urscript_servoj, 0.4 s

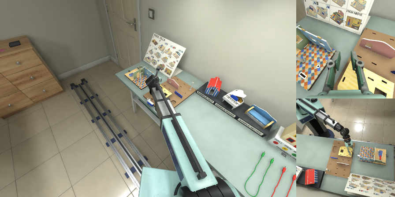R joints -21 84 99 99 -42 -42 -125, 842 194 89, 80 -18 -58, -21 -98 0, 28. Torso joints 618. Base. Camera 31 180 789, 64 8 -77, 13 -99 0
servoj([-0.3661, 1.4585, 0.099, 0.099, -0.7348, -0.7350, -2.1884])
rq_move(182)
set_torso([0.618])
set_base([0.000, 0.000, 0.0000])

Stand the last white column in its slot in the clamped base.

servoj([-0.1985, 1.4572, 0.074, 0.074, -0.5987, -0.6318, -2.3905])
set_base([0.000, 0.000, -0.0001])
